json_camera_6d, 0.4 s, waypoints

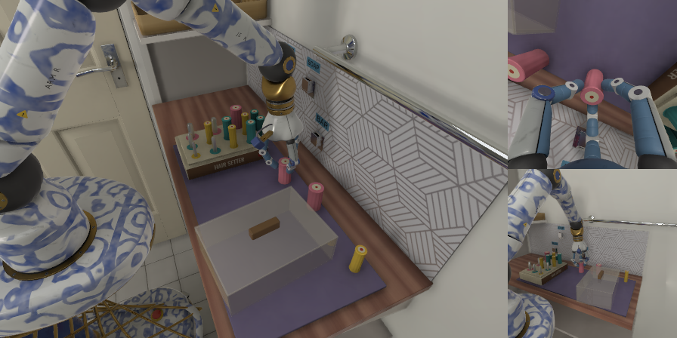R 78 -14 709, 13 77 62, -36 -55 75, 30, tips 0 -23 147, 20 12 147, -19 11 147. Base. Camera 523, -3 -75 -66
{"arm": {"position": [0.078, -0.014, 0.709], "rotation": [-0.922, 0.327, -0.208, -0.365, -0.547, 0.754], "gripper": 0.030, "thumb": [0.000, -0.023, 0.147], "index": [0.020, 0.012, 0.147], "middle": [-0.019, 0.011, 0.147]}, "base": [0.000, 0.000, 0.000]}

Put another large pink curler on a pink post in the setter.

{"arm": {"position": [0.074, -0.038, 0.691], "rotation": [-0.921, 0.326, -0.215, -0.369, -0.546, 0.753], "gripper": 0.012, "thumb": [0.000, -0.011, 0.142], "index": [0.005, 0.003, 0.139], "middle": [-0.004, 0.002, 0.139]}, "base": [0.000, 0.000, 0.000]}
